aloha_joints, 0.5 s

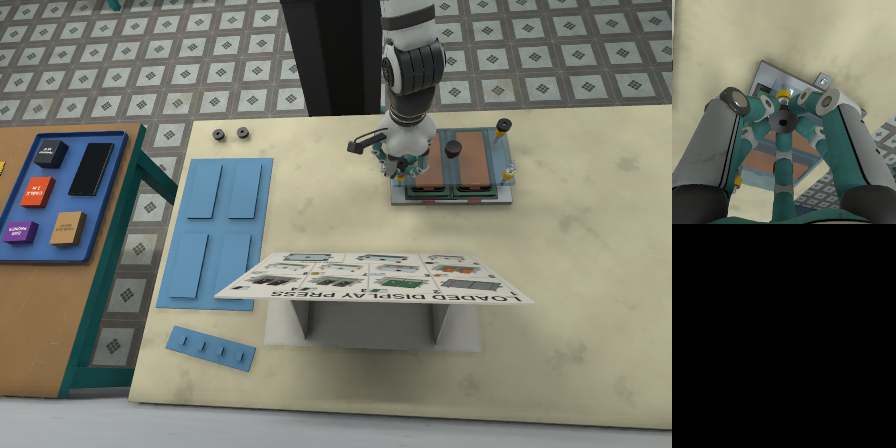R joints -20 35 111 0 33 -133, 527 170 106, 0 0 -100, -88 47 0, 23, tips 0 -20 146, 20 -6 146, 11 15 146, -12 16 146, -19 -6 147. Torso joints 780. Base. Camera 930 109 739, -39 -10 -92, -3 99 -10
[-0.345, 0.618, 1.933, 0.008, 0.584, -2.313, 0.15, 0.000, -0.020, 0.146, 0.020, -0.006, 0.146, 0.011, 0.015, 0.146, -0.012, 0.016, 0.146, -0.019, -0.006, 0.147, 0.780, 0.000, 0.000, 0.000]

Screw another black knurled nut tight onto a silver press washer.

[-0.343, 0.641, 1.943, 0.019, 0.533, -2.324, 0.05, 0.000, -0.013, 0.143, 0.008, -0.004, 0.140, 0.006, 0.008, 0.142, -0.006, 0.008, 0.141, -0.007, -0.005, 0.141, 0.780, 0.000, 0.000, 0.000]
